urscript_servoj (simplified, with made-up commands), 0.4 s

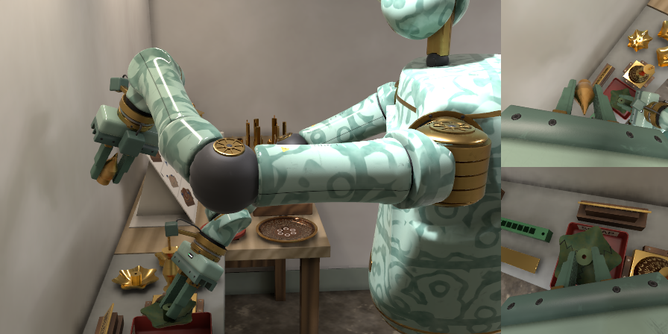R joints 68 6 -90 81 -161 62 30, 525 108 98, 48 41 -78, 66 -76 1, 25. L joints 97 31 -74 90 -145 102 151, 613 139 377, 54 -9 -84, -70 -60 -39, 29. Torso joints 371. Base. Camera 161 1074 714, 19 -93 -31, -98 -20 -2
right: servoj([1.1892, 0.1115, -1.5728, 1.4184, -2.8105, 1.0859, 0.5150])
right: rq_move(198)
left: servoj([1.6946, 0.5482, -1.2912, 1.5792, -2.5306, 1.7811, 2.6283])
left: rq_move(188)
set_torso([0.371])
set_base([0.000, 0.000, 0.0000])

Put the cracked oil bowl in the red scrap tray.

right: servoj([1.1590, 0.1014, -1.5758, 1.3891, -2.8316, 1.0570, 0.5231])
right: rq_move(255)
left: servoj([1.6949, 0.5495, -1.2905, 1.5819, -2.5307, 1.7816, 2.6292])
left: rq_move(255)
set_base([0.000, 0.000, 0.0001])
